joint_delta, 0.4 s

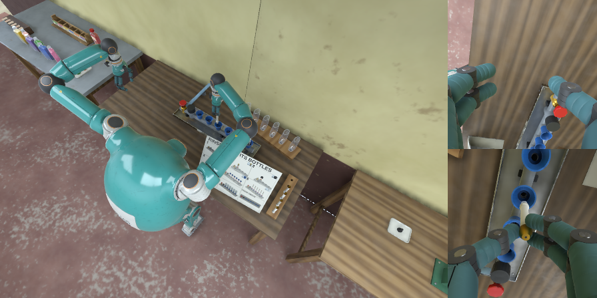R joints 109 34 -77 78 -79 91 47, 503 -4 222, 0 0 -100, -94 -34 0, 6, tips 0 -11 145, 12 11 146, -12 12 146. L joints 87 122 -61 114 -64 97 32, 298 470 315, 0 0 -100, 97 24 0, 56, tips 0 37 145, 12 -36 147, -12 -36 147. Torso joints 469. Base. Camera -142 -476 1219, 41 26 -88, 58 -81 3

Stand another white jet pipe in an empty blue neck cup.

R475500486509479478498494t500502499i500498499m500498499 L500501500500500500500501t500500500i500500500m500500500
